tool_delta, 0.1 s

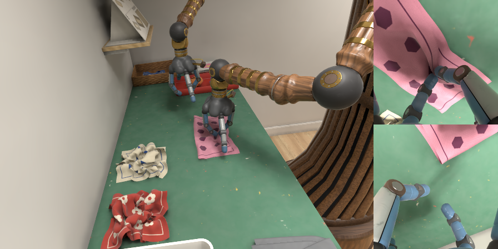R -58 506 1133, 0 100 0, -97 0 -25, 39, tips 0 -29 178, 146 0 157, 0 30 178, -146 0 158. L 71 610 897, -7 100 -1, 99 7 8, 0, tips 0 10 179, 140 0 161, -1 -8 176, -140 0 160. Base. Camera 644, -5 52 85, 99 10 0

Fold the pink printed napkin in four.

R500500500500500500501i500500500m500500500r500500500 L500493506495500500500t500495497i500500500m500509495r500500500 B500500500
